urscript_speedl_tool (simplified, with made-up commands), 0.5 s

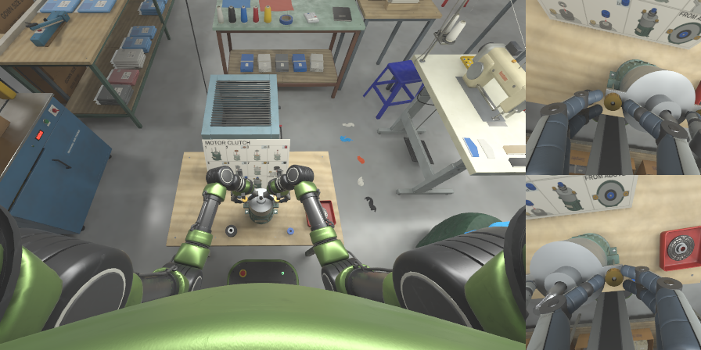R 62 883 333, 2 100 0, 100 -2 -1, 24, tips 0 -22 145, 12 19 146, -12 20 146. L -80 882 332, -1 100 -1, 99 1 10, 28, tips 0 23 145, 12 -23 146, -12 -22 146. Base. Head 0 63. Camera 1824, 0 89 45, 100 0 0

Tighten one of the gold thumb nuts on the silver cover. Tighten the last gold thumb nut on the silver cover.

right: speedl(in_tool([-0.003, 0.001, 0.003, 0.00, 0.01, -1.13]), a=5)
right: rq_move(217)
right: set_thumb([0.000, 0.005, 0.002])
right: set_index([0.000, -0.008, 0.000])
right: set_middle([0.000, -0.010, 0.001])
left: speedl(in_tool([0.003, -0.001, 0.003, -0.01, 0.00, -1.13]), a=5)
left: rq_move(216)
left: set_thumb([0.000, -0.010, 0.001])
left: set_index([0.000, 0.008, 0.001])
left: set_middle([0.000, 0.010, 0.000])
set_base([0.000, 0.000, 0.000])
set_head([0.00, 0.00])
